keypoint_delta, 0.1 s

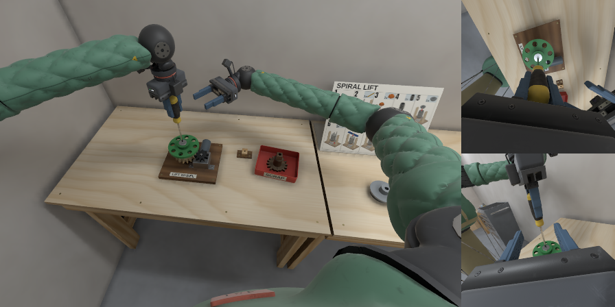R -100 440 620, -78 7 -62, -62 0 78, 62. L -183 431 553, 1 100 0, 57 0 82, 29. Base. Head -18 49. Camera 721, 0 76 65, 100 0 0

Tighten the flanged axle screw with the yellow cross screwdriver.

R500500500 L500502500490501468509501530 B500500500 E501500
